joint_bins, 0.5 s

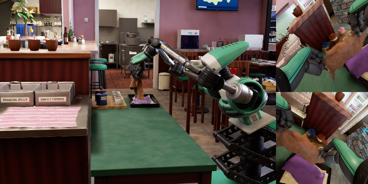R joints 135 26 -67 70 70 -92 45, 711 -105 193, 4 12 -99, 100 -4 4, 0, tips 11 54 121, 20 43 123, 3 64 125, -12 49 121, -27 50 109. L joints 141 21 -77 59 84 -81 25, 731 74 193, 4 -7 -100, -96 27 -5, 0, tips 22 -46 118, 21 -63 123, 6 -42 123, -13 -47 121, -28 -49 109. Torso joints 28. Base. Camera 963 1824 432, -13 -97 -18, -99 13 2

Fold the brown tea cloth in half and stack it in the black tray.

123 150 135 131 127 129 112 0 128 128 128 128 128 128 128 128 128 128 128 128 128 128 128 127 93 132 95 125 134 120 0 128 128 128 128 128 128 128 128 128 128 128 128 128 128 128 128 128 128 128
